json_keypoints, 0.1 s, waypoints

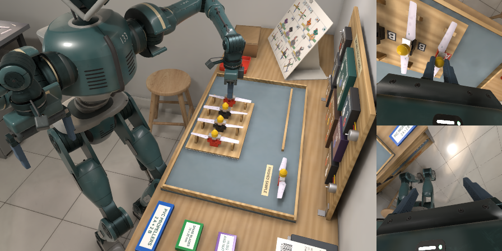R 280 -302 1059, 0 0 -100, 4 -100 0, 110. L 282 400 850, 0 0 -100, -56 83 0, 20. Base. Camera 910 -468 1589, -54 54 -65, 73 69 -3
{"right": {"points": [280.3, -301.9, 1178.8, 277.6, -237.0, 1058.8, 283.0, -366.9, 1058.8]}, "left": {"points": [282.7, 399.9, 970.4, 271.2, 416.5, 850.4, 293.7, 383.1, 850.4]}, "base": [0.0, 0.0, 0.000]}

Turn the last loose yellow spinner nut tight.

{"right": {"points": [280.8, -302.4, 1179.3, 278.4, -237.3, 1059.4, 283.1, -367.2, 1059.2]}, "left": {"points": [283.3, 400.0, 968.7, 283.4, 409.5, 848.7, 280.6, 389.7, 848.8]}, "base": [-0.2, 0.1, 0.000]}
